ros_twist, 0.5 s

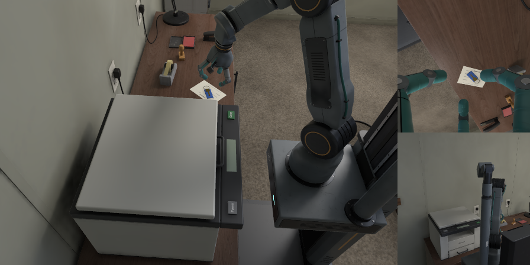R 393 -320 234, 11 -11 -99, 60 -79 15, 59, tips 0 -38 139, 32 18 139, -33 19 139. Camera 420 573 960, 2 -64 -76, -100 -6 2

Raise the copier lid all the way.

twist: {linear: {x: -0.014, y: 0.189, z: 0.142}, angular: {x: -0.13, y: -0.14, z: 0.46}}
gripper: {position: 0.059}
thumb: {thumb_x: 0.000, thumb_y: 0.000, thumb_z: 0.000}
index: {index_x: 0.000, index_y: 0.000, index_z: 0.000}
middle: {middle_x: 0.000, middle_y: 0.000, middle_z: 0.000}
